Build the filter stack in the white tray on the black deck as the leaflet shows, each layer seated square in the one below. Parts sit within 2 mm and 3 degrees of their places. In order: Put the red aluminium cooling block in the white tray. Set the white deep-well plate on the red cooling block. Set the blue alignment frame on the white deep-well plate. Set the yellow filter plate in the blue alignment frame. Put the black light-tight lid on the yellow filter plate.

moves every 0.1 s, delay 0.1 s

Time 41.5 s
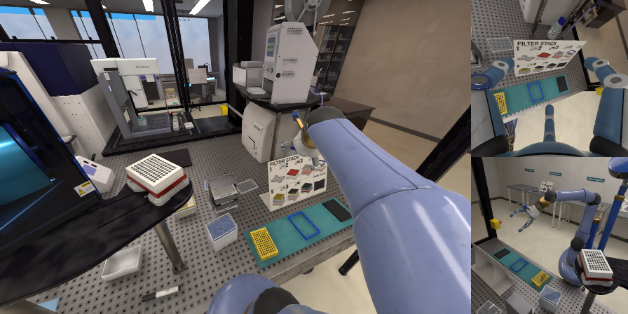C534 R570577369531566568592496461121t500432646i559534647m441534647e531539247

R541514505504515502500e496495516
R530510504503511502500e498497514
R519507503502507501500
hold
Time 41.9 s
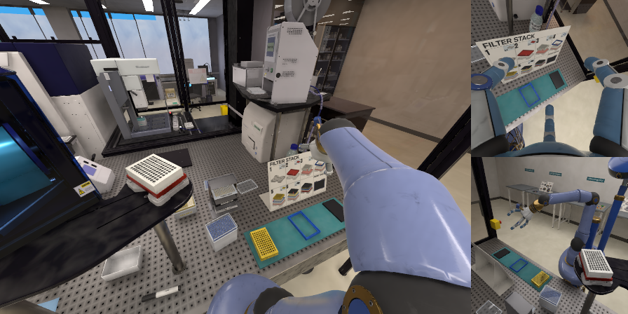C534 R581580370538565566586500449121t500432646i559534647m441534647e529538253

hold
hold
R501508501496495499500
R502517503491490498500
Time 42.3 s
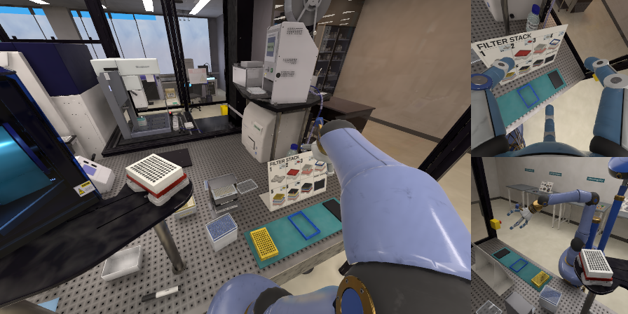C534 R582582371538566565587498451121t500432646i559534647m441534647e530538254

R504527504486485496500
R505535504482480495500
R505542505478477495500
R505548505475474494500
